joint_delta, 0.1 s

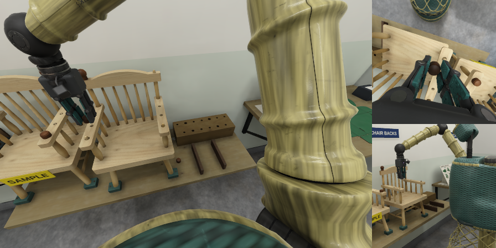R joints 144 8 55 103 142 66 75, 601 129 473, 0 -1 -100, 17 99 -1, 26. Torso joints 544. Base. Head -24 43. Camera 126 -33 778, 67 -30 -68, -40 -92 0

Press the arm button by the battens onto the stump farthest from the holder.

R479464502489495472520475 B500500500 E500500
